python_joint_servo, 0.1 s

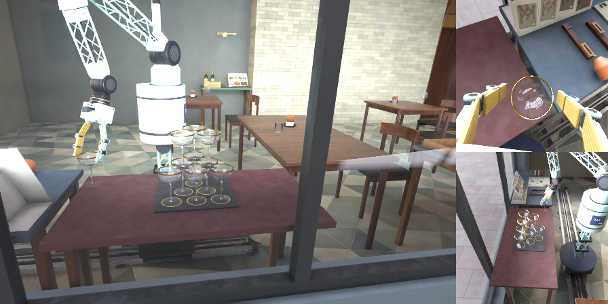R joints 126 57 142 0 -42 0, -316 -479 902, -23 -31 -92, -81 58 0, 130. Torso joints 333. Base. Camera 90 -1791 1340, 17 93 -31, 98 -17 3
arm.servo_j([2.195, 1.001, 2.473, 0.004, -0.730, -0.004])
arm.gripper.move(0.130)
torso.move(0.333)
base.move(0.000, 0.000, 0.000)

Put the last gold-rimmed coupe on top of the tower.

arm.gripper.move(0.090)
